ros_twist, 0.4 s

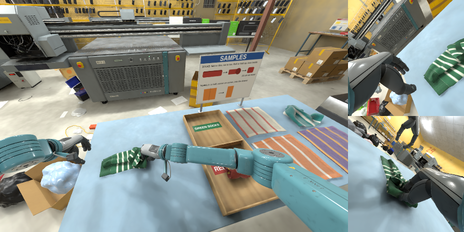R 436 138 845, 16 34 -93, 39 84 37, 2, tips 15 36 125, 21 52 126, 6 55 126. L 399 372 939, 0 0 -100, -98 -22 0, 45, tips 15 -17 124, 21 -76 125, 4 -77 125. Base. Head 0 42. Camera 147 0 1383, 74 0 -67, 0 -100 0

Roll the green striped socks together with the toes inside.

right_twist: {linear: {x: 0.016, y: -0.052, z: 0.044}, angular: {x: -0.21, y: 0.09, z: 0.17}}
right_gripper: {position: 0.000}
right_thumb: {thumb_x: 0.000, thumb_y: 0.000, thumb_z: 0.000}
right_index: {index_x: 0.000, index_y: 0.000, index_z: 0.000}
right_middle: {middle_x: 0.000, middle_y: 0.000, middle_z: 0.000}
left_twist: {linear: {x: 0.000, y: 0.000, z: 0.000}, angular: {x: 0.00, y: 0.00, z: 0.00}}
left_gripper: {position: 0.045}
left_thumb: {thumb_x: 0.000, thumb_y: 0.000, thumb_z: 0.000}
left_index: {index_x: 0.000, index_y: 0.000, index_z: 0.000}
left_middle: {middle_x: 0.000, middle_y: 0.000, middle_z: 0.000}
cmd_vel: {linear: {x: 0.000, y: 0.000}, angular: {z: 0.000}}
head: {pan: 0.00, tilt: 0.00}
